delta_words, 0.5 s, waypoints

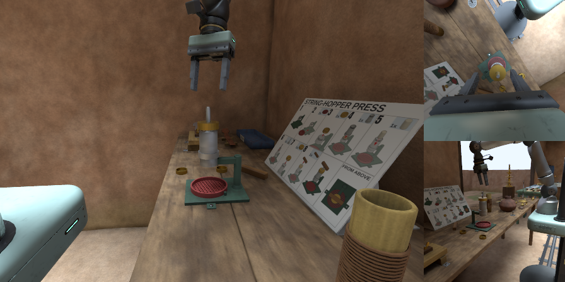R -10 -14 509, -10 97 -21, -90 0 43, 71. Base. Camera 1052, 0 25 97, 100 1 0

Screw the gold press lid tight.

R right 2 down 12 away 7 tipaway 6 ccw 57 tipleft 1 B500500500
